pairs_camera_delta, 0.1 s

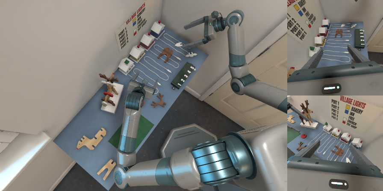R 240 -336 987, -75 11 65, 16 -92 35, 128. L 20 -103 995, 24 -51 82, 93 37 -5, 106. Base. Camera 1119, 1 -30 -95

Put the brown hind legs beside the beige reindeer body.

R: position x=+0 y=+0 z=+0 rotation rx=+0.0 ry=-0.1 rz=+0.0 | L: position x=+28 y=-40 z=+44 rotation rx=+1.1 ry=+2.6 rz=+2.9 | base forward=+0 left=+0 turn_left=+0.0
